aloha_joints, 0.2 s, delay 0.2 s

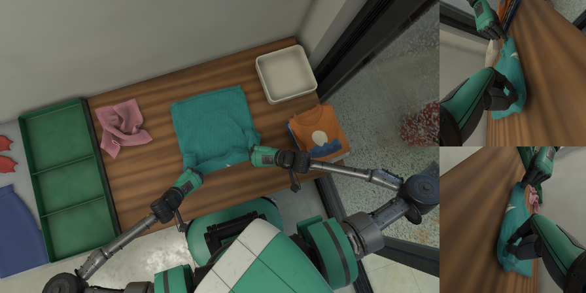R joints 100 85 -115 140 62 -27 -27, 391 -157 52, 45 -1 -89, 14 99 6, 0, tips 15 38 125, 17 52 126, 6 45 63, -10 43 56, -22 42 51. L joints 89 74 -105 142 41 -32 -1, 386 97 53, 45 -1 -89, -17 98 -10, 0, tips 17 -48 123, 16 -65 125, 7 -45 63, -10 -43 56, -22 -42 51. Torso joints 203. Base. Camera 282 23 1164, 16 -5 -99, -31 -95 0
[1.550, 1.297, -1.828, 2.476, 0.723, -0.560, -0.018, 0.00, 0.017, -0.048, 0.123, 0.016, -0.065, 0.125, 0.007, -0.045, 0.063, -0.010, -0.043, 0.056, -0.022, -0.042, 0.051, 1.750, 1.491, -2.011, 2.448, 1.088, -0.472, -0.477, 0.00, 0.015, 0.038, 0.125, 0.017, 0.052, 0.126, 0.006, 0.045, 0.063, -0.010, 0.043, 0.056, -0.022, 0.042, 0.051, 0.203, 0.000, 0.000, 0.000]

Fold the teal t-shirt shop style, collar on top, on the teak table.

[1.515, 1.315, -1.847, 2.509, 0.712, -0.568, -0.021, 0.01, 0.017, -0.063, 0.116, 0.018, -0.048, 0.119, 0.007, -0.044, 0.063, -0.011, -0.043, 0.055, -0.021, -0.041, 0.051, 1.717, 1.527, -2.027, 2.485, 1.089, -0.483, -0.502, 0.00, 0.017, 0.062, 0.116, 0.020, 0.029, 0.116, 0.006, 0.044, 0.063, -0.010, 0.044, 0.055, -0.021, 0.041, 0.052, 0.203, 0.000, 0.000, 0.000]
